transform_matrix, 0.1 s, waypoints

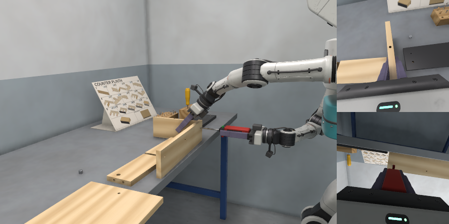R 515 0 64, 100 2 2, -2 100 -1, 42. L 729 5 55, 66 3 -75, 2 -100 -2, 18. Base. Camera 206 1170 420, 44 -87 -21, -90 -44 -3
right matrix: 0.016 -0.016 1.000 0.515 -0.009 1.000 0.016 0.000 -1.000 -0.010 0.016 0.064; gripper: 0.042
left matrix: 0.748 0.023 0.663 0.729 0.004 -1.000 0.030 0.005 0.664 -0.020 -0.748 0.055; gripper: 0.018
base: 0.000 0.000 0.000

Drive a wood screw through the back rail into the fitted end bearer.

right matrix: -0.005 -0.009 1.000 0.530 -0.003 1.000 0.009 -0.004 -1.000 -0.003 -0.005 0.065; gripper: 0.032
left matrix: 0.760 0.012 0.650 0.717 0.005 -1.000 0.013 -0.003 0.650 -0.006 -0.760 0.053; gripper: 0.000
base: 0.001 0.000 0.000
